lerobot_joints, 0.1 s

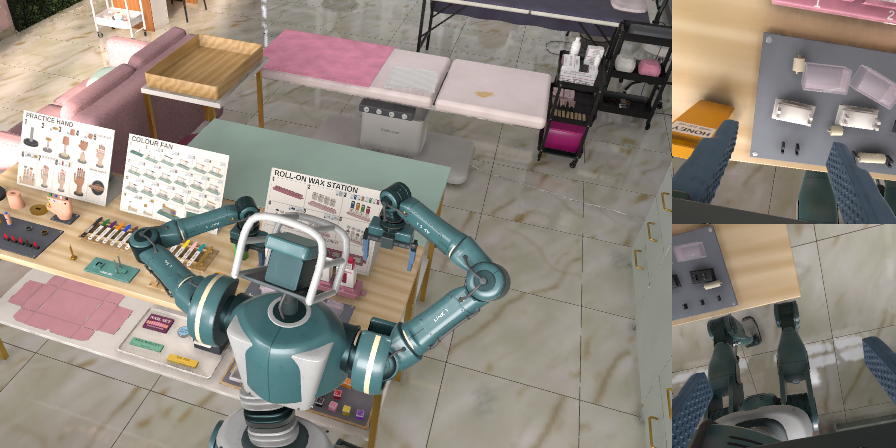R joints 152 42 -109 109 -40 100 -117, 311 -166 390, 0 0 -100, 0 -100 0, 110. L joints 91 66 -82 115 -86 97 -134, 405 287 159, 1 0 -100, -8 -100 0, 65. Torso joints 351. Base. Camera -857 -374 1466, 74 23 -63, 32 -95 4
{"right_j1.pos": 152.4, "right_j2.pos": 42.1, "right_j3.pos": -109.3, "right_j4.pos": 109.1, "right_j5.pos": -39.9, "right_j6.pos": 99.7, "right_j7.pos": -116.6, "right_grip.pos": 100, "left_j1.pos": 91.0, "left_j2.pos": 65.5, "left_j3.pos": -82.2, "left_j4.pos": 115.3, "left_j5.pos": -86.3, "left_j6.pos": 97.1, "left_j7.pos": -134.4, "left_grip.pos": 59, "t1.pos": 351.0, "forward.pos": 0.0, "left.pos": 0.0, "turn_left.pos": 0.0}

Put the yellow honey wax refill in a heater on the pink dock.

{"right_j1.pos": 152.4, "right_j2.pos": 42.1, "right_j3.pos": -109.3, "right_j4.pos": 109.2, "right_j5.pos": -40.0, "right_j6.pos": 99.8, "right_j7.pos": -116.6, "right_grip.pos": 100, "left_j1.pos": 89.0, "left_j2.pos": 76.7, "left_j3.pos": -81.5, "left_j4.pos": 118.2, "left_j5.pos": -86.6, "left_j6.pos": 96.5, "left_j7.pos": -143.5, "left_grip.pos": 59, "t1.pos": 351.0, "forward.pos": 0.0, "left.pos": 0.0, "turn_left.pos": 0.0}
